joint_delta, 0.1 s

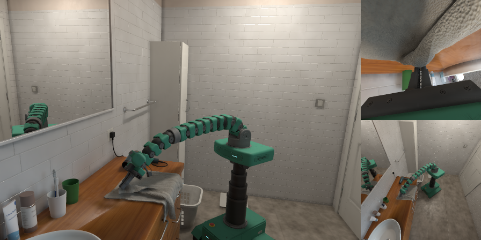R joints 11 30 -11 1 -1 12 1, 972 99 231, 74 13 -66, -18 98 0, 4. Torso joints 280. Camera 1345 1153 799, -55 -81 -20, -83 55 3

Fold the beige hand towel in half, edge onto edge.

R495499502501496499505496
